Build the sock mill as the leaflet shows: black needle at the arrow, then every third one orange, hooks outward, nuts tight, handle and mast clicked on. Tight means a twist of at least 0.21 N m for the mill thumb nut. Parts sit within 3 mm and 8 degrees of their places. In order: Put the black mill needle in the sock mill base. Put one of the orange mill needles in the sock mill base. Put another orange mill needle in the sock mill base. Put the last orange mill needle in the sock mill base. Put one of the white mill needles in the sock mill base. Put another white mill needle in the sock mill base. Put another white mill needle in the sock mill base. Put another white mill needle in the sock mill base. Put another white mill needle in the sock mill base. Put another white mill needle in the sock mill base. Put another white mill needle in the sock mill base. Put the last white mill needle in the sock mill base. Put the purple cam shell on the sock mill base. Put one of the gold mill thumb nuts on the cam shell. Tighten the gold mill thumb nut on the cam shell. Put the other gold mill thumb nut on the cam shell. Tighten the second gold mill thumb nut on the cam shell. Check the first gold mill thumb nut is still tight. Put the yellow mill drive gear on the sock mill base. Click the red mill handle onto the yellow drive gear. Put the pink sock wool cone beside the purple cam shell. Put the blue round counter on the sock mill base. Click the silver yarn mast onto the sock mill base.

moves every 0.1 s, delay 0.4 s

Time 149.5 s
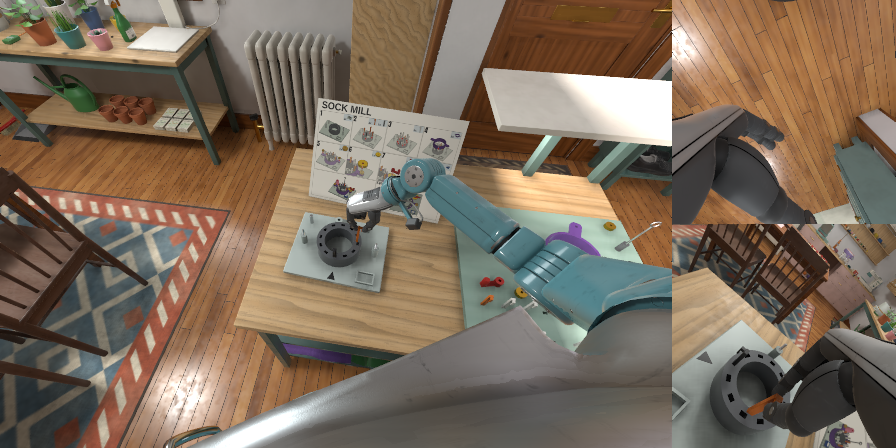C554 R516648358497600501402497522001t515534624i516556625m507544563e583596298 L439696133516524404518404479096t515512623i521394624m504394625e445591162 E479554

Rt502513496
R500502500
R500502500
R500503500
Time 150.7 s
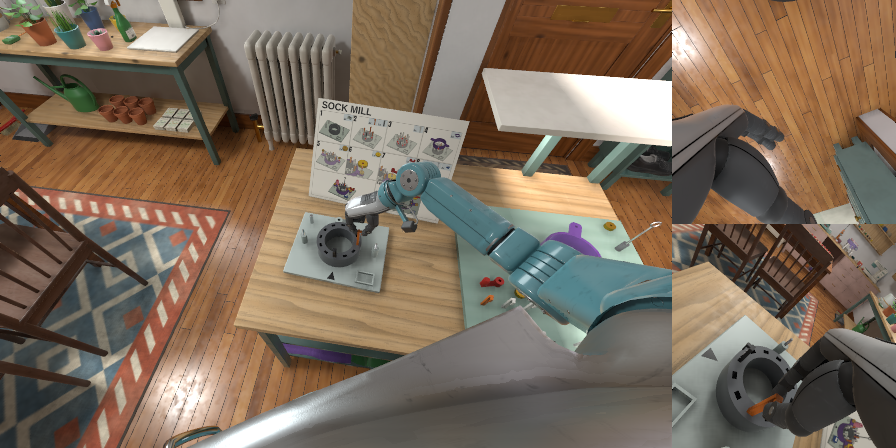C554 R516652358500600499403500524001t515534624i516556625m507544563e581596298 L439696133516524404518404478096t515512623i521394624m504394625e445591162 E479554

R500506500
R500506500
R500506500
R500505500
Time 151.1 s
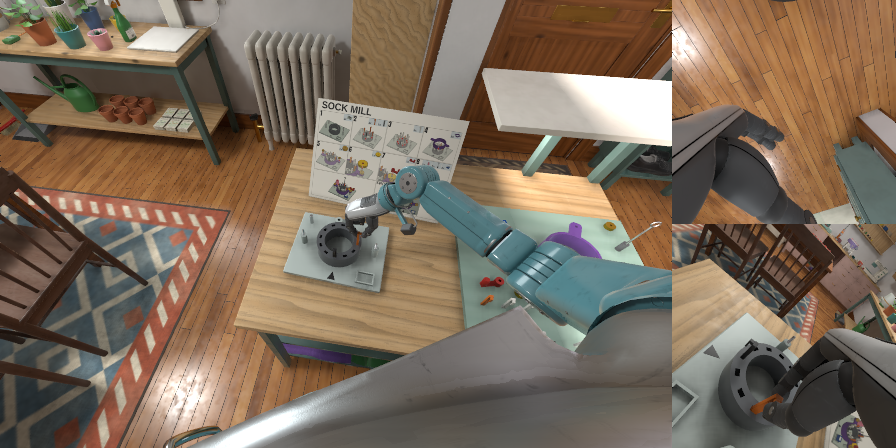C554 R516654358500600499403500524001t515534624i516556625m507544563e580597298 L439696133516524404518404478096t515512623i521394624m504394625e445591162 E479554

R500505500
R500504500
hold
hold
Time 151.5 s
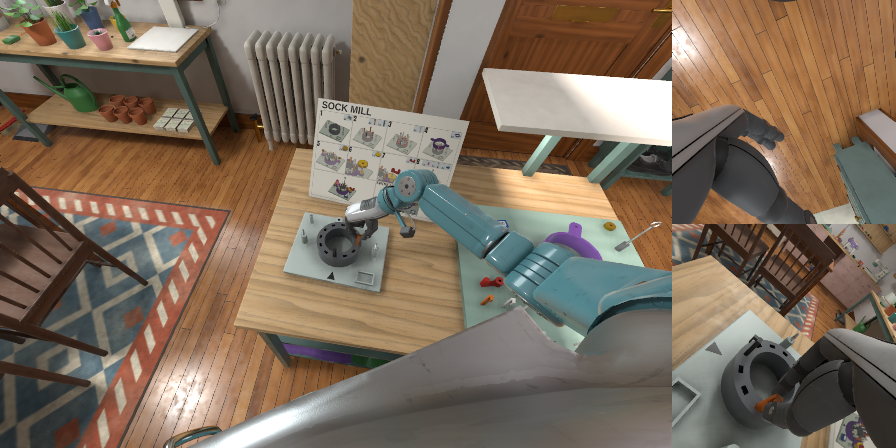C554 R516657358500600499403500524001t515534624i516556625m507544563e579597297 L439696133516524404518404478096t515512623i521394624m504394625e445591162 E479554

Rt501507498i501494498
Rt499500500i500499500
Rt500499500i500501500
Rt500498500i500502500
Ri500502500
Rt500498500i499503500
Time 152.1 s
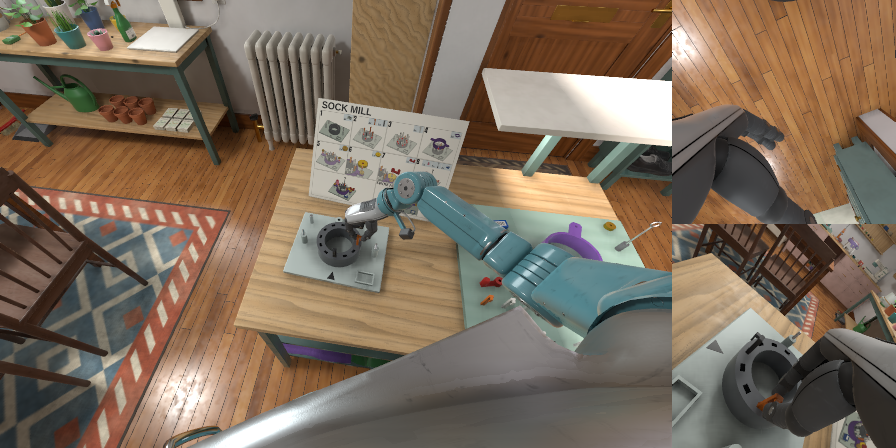C554 R516658358500600499403500524002t515533624i516556625m507545563e579597297 L439696133516524404518404478096t515512623i521394624m504394625e445591162 E479554

Rt500492500i499510500m500500503
Rt500493500m500499504
Rt500496500m499499508
Ri500503500
hold
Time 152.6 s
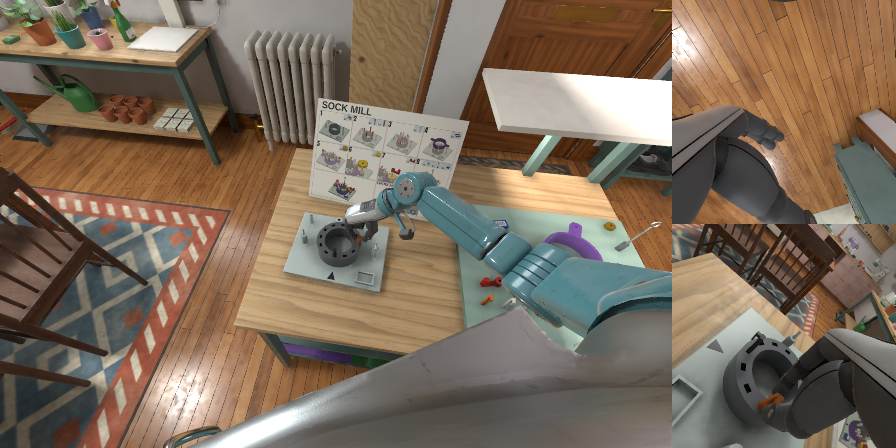C554 R516658358500600499403500524006t515531624i516558626m507545563e579598297 L439696133516524404518404478096t515512623i521394624m504394625e446591162 E479554

Rm500500502
Rm500500502
Rm500500502
Rm500500502
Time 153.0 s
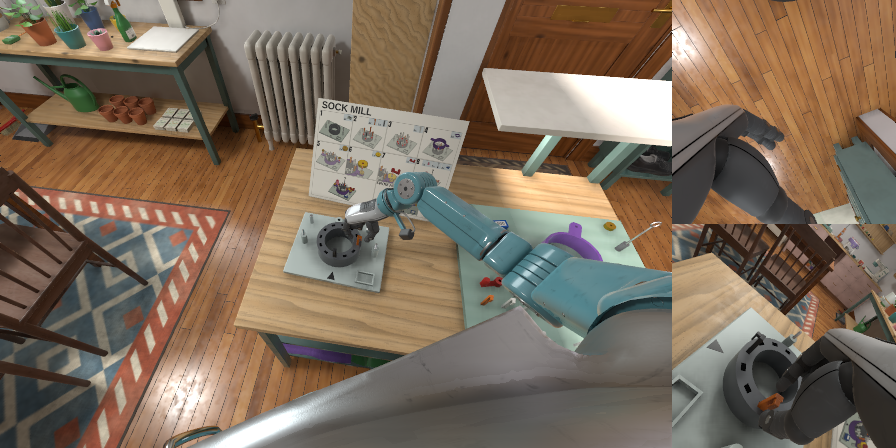C554 R516658358500600499403500524016t515525624i515568626m506543570e579598297 L439696133516524404518404478096t515512623i521394624m504394625e446591162 E479554

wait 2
R500490500m500501501
R501479499
R505472498500499500500
R510470494500497500500
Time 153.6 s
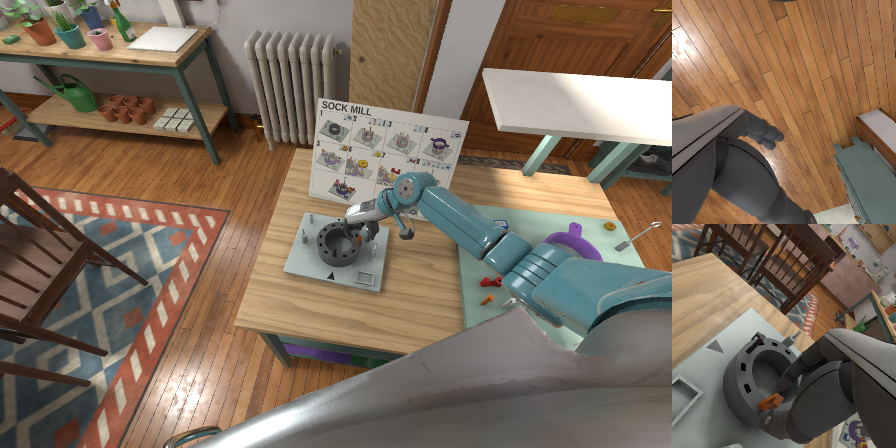C554 R516658358500600499403500524016t515525624i515568626m506543573e579598297 L439696133516524404518404478096t515512623i521394624m504394625e446591162 E479554

R524472487500490500500
R537476480500482500500
R543482478499475500500
R544488478499471500500
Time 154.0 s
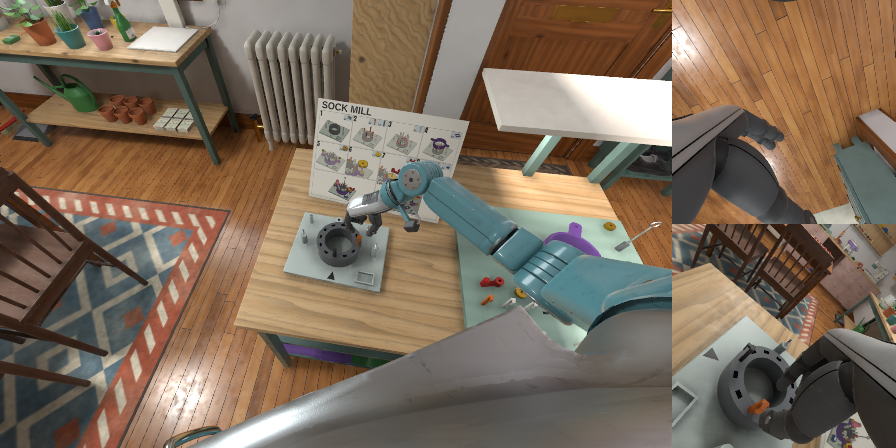C554 R517649357500600499403500523016t515525624i515568626m506544574e582596298 L439696133516524404518404479096t515512623i521394624m504394625e446591162 E479554

R543493478499470500500
R542497478499469500500
R541502479499469500500
R541506479499469500500
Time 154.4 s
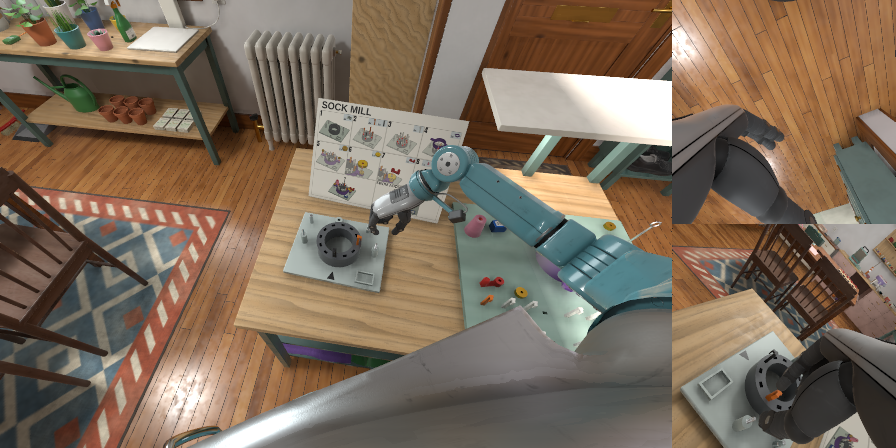C554 R533640349501600500400501494016t515525624i515568626m506544574e595590296 L439696133516524404518404478096t515512623i521394624m504394625e445591162 E479554

R540509479499470500500
R540511479499470500500
R540513479500470500500
R540514480500470500500
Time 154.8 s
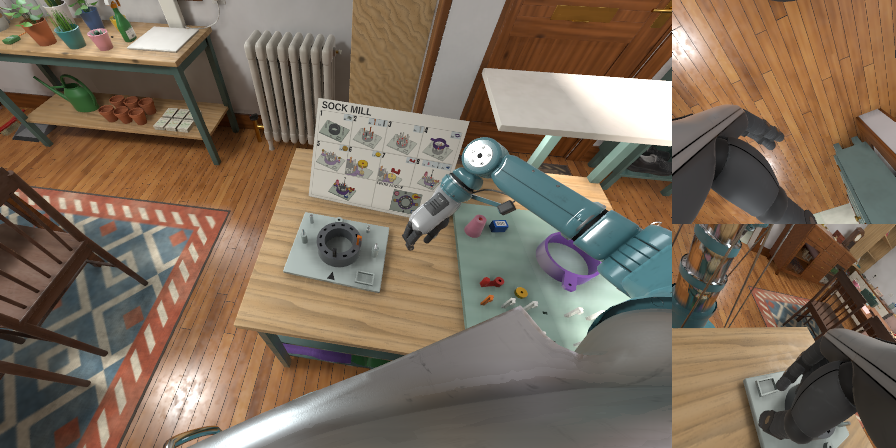C554 R551639340501600500413501451016t515525624i515568626m506544574e604583295 L439696133516524404518404478096t515512623i521394624m504394625e445591162 E479554

R540516479499470499500
R541518479499471499500
R539518480500476500500
R535517481500483500500
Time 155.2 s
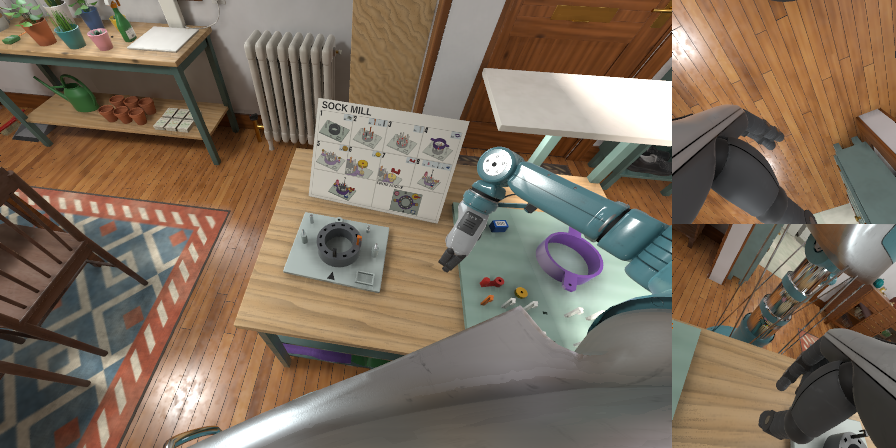C554 R568644331500600501442500418016t515525624i515568626m506544574e610578294 L439696133516524404518404478096t515512623i521394624m504394625e446591162 E479554

R530516484500489500500
R525513488500493500500
R514507493
R505502497500499499500
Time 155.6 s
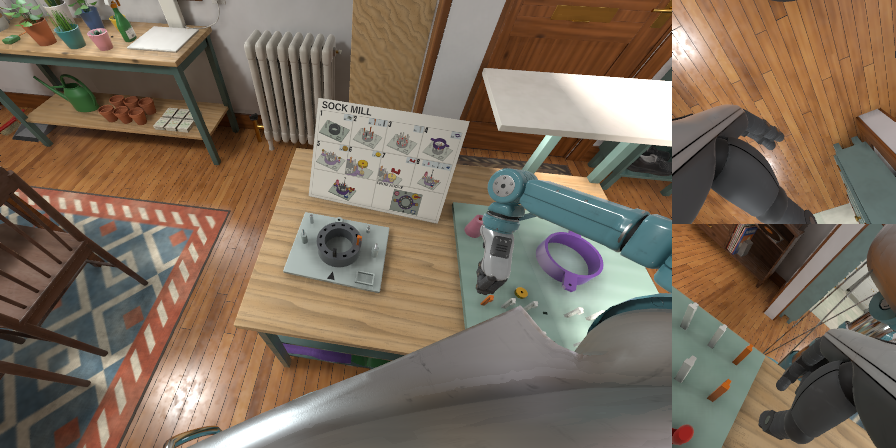C554 R585651322500600500477500403016t515525624i515568626m506544574e614575291 L439696133516524404518404478096t515512623i521394624m504394625e446591162 E479554

R500500500
hold
hold
hold
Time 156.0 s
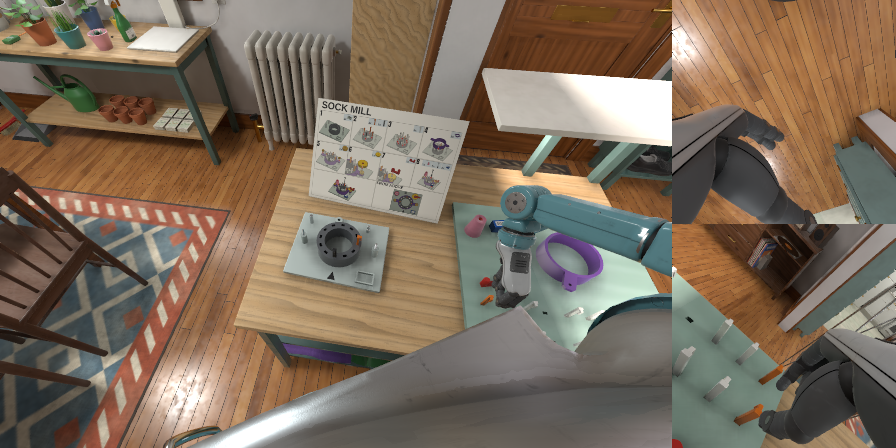C554 R594656318500600500486500401016t515525624i515568626m506544574e617572288 L439696133516524404518404478096t515512623i521394624m504394625e445591162 E479554

R500506501500503500500
R500512503500505501500
R500515502500504500500
R500515500500502500500
R500512500
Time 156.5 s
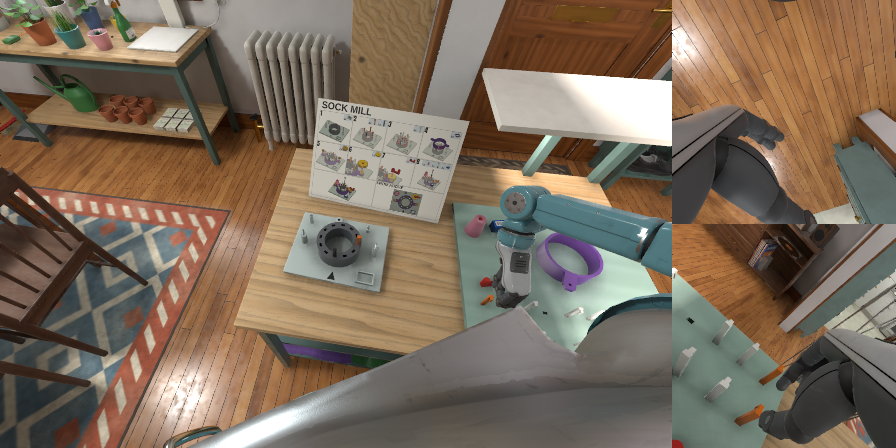C554 R594656318500600500486500401016t515525624i515568626m506544574e617572288 L439696133516524404518404478096t515512623i521394624m504394625e445591162 E479554

R500509500
R500505500
R500502500
hold
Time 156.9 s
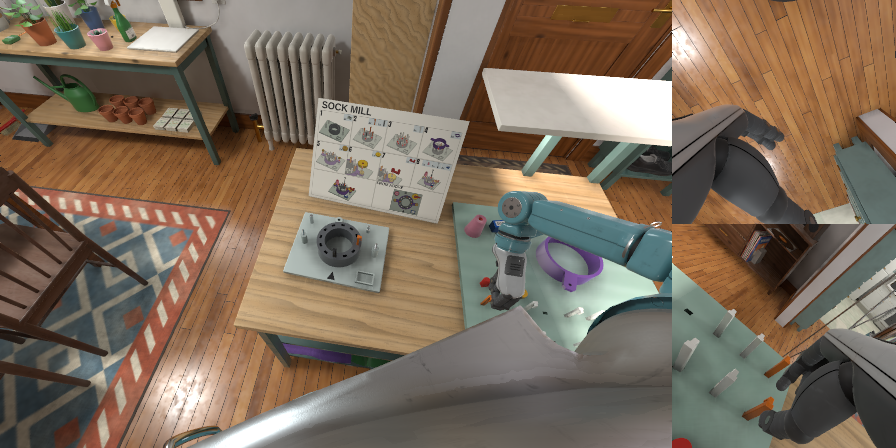C554 R594661318500600500481500402016t515525624i515568626m506544574e614576288 L439696133516524404518404478096t515512623i521394624m504394625e445591162 E479554

hold
R500499500500497500500
R501498501500495500500
hold
R501500500
